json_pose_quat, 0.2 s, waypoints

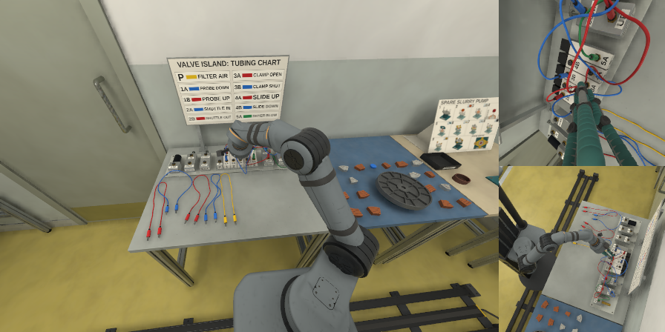R 666 153 91, 59 1 -81, -39 -87 -29, 14. Base. Head -5 44. Camera 22 162 635, 72 -6 -69, -9 -100 0
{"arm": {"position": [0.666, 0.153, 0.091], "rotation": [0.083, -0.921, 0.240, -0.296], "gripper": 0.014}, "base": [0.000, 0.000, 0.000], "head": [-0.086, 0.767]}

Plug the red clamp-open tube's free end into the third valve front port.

{"arm": {"position": [0.666, 0.153, 0.087], "gripper": 0.000}}
